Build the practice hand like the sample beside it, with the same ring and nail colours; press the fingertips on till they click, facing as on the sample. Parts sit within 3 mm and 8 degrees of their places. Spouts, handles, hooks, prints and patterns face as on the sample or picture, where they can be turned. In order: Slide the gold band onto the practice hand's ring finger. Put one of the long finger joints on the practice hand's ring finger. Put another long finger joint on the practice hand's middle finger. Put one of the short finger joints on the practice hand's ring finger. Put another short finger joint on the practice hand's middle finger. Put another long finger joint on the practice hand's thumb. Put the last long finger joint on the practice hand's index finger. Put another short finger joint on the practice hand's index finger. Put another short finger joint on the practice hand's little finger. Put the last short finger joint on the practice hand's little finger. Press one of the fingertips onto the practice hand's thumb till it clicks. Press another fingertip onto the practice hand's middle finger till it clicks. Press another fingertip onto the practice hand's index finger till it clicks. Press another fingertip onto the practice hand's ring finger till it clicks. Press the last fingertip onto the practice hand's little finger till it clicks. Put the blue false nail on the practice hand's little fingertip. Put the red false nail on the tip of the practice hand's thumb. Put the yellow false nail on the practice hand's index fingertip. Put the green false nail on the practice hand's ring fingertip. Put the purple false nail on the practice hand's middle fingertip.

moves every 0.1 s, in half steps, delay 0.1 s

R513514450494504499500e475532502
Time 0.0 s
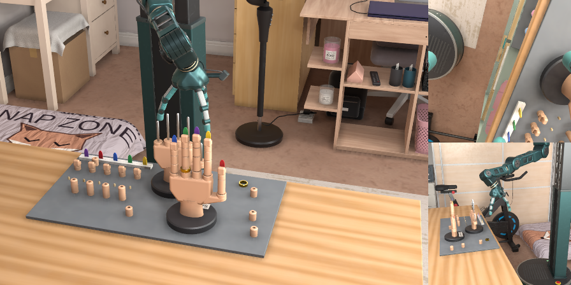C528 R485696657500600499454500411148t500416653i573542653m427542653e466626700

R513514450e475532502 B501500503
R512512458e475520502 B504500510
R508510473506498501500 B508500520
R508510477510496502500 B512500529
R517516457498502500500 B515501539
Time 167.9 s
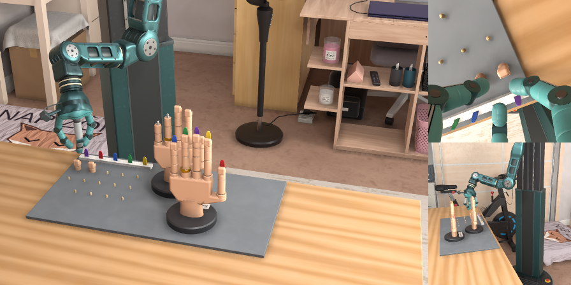C528 R408710639500600500466500594027t500478652i519511652m482511652e452661707

R498530502
R500520502
hold
hold
R506500500
R506504500
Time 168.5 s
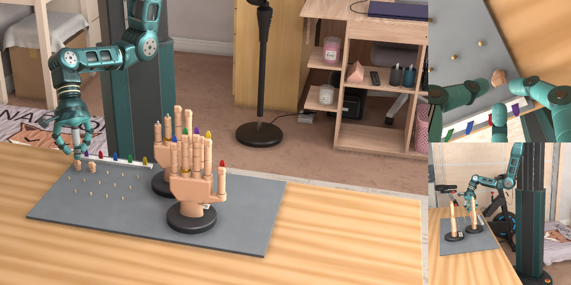C528 R407715639500600500468500595027t500478652i519511652m482511652e452661707

R506516500498496500500
R506530500498494500500
R504540500500496500500
R504544500
R504534500
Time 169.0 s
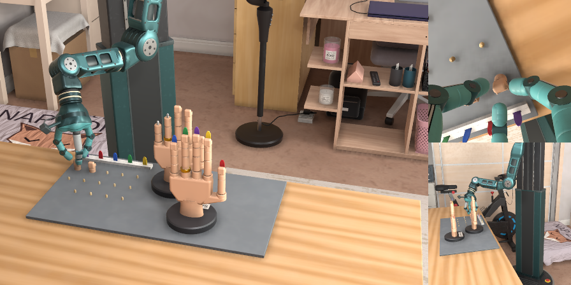C528 R407720639500600500465500594027t500478652i519511652m482511652e452661707

R504522502
R504512502
hold
hold
Rt500502500i498499500m502499500
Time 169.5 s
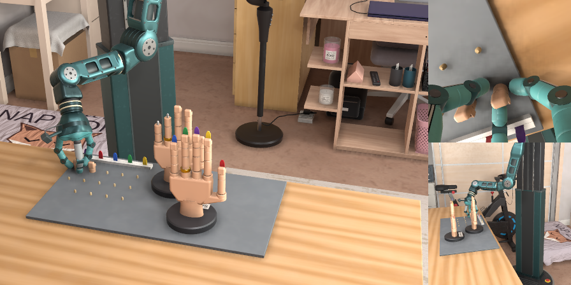C528 R407726639500600500465500594027t500478652i519511652m482511652e452661707

Rt500505500i496498500m504498500
hold
Rt500505500i496498500m504498500
Rt500504500i496498500m504498500
Rt500504498i495497497m505497497
Rt500510495i487493493m512493493
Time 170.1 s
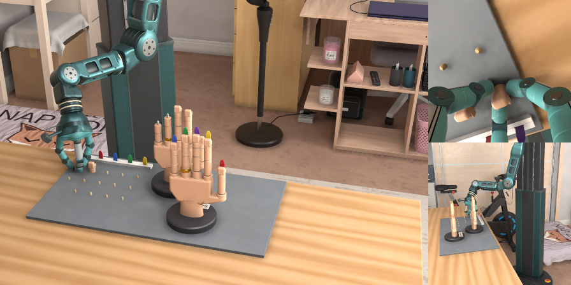C528 R407725639500600500465500594017t500483653i515509653m486508653e452661707

Rt500515491i481489487m519489487
Ri481489488
Rt500512494
Rt500511495
hold
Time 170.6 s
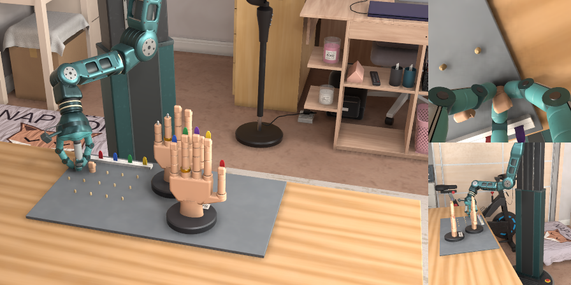C528 R407726639500600500465500594012t500487650i513508651m487507651e452661707

Ri482490489
R506498502
R506490502
R506480500
R512464498
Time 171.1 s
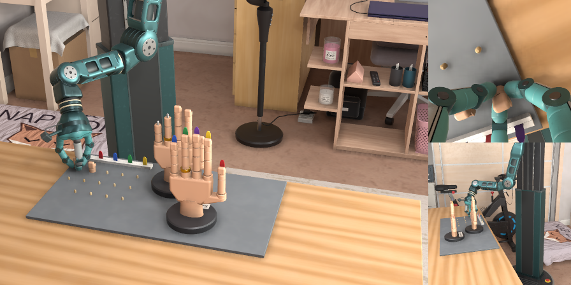C528 R407724639500600500465500594012t500487651i513508651m487507651e452661707

R520448496
R540440489
R562440483t500512493i480490487m520490487
R578438479i480490487m520490487
R584434475t500514492i478489485m523488485
